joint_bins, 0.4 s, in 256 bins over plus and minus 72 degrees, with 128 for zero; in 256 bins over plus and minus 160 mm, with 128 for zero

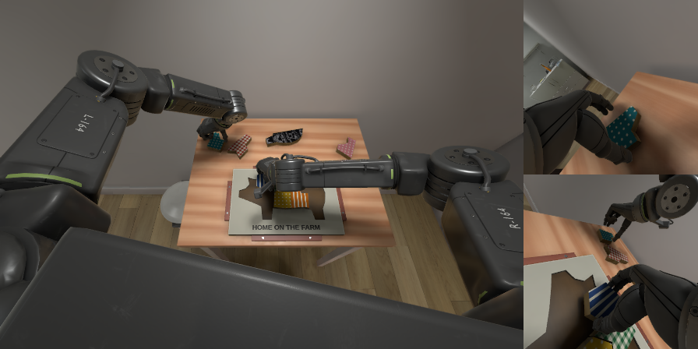R joints 70 18 -107 105 27 -58 74, 429 68 51, 0 0 -100, 81 59 0, 50, tips 12 7 105, 19 70 105, 5 69 105, -8 35 47, -18 35 43. L joints 85 26 -127 71 71 -79 142, 565 283 43, 0 0 -100, -7 -100 0, 68, tips 13 1 105, 20 -79 105, 5 -80 105, -8 -33 55, -18 -33 50. Torso joints 756. Base. Head 12 60. Camera 120 15 630, 49 10 -87, 21 -98 0

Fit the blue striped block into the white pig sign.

126 128 128 125 127 130 129 110 128 128 128 128 128 128 128 128 128 128 128 128 128 128 128 126 127 128 126 128 129 128 214 128 128 128 128 128 128 128 128 128 128 128 128 128 128 128 128 128 128 128 128 128
